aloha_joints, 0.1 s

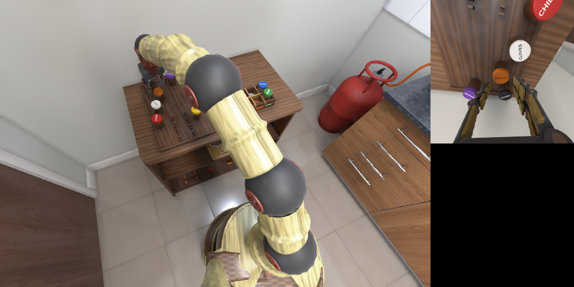R joints -34 34 20 61 0 42 1, 720 470 873, 31 21 -93, -56 83 0, 56. Torso joints 63. Camera 43 195 1535, 47 -1 -88, -2 -100 0
[-0.599, 0.600, 0.350, 1.063, -0.005, 0.735, 0.012, 0.42, 0.063]

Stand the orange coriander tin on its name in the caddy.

[-0.596, 0.601, 0.357, 1.069, -0.004, 0.720, 0.009, 0.42, 0.063]
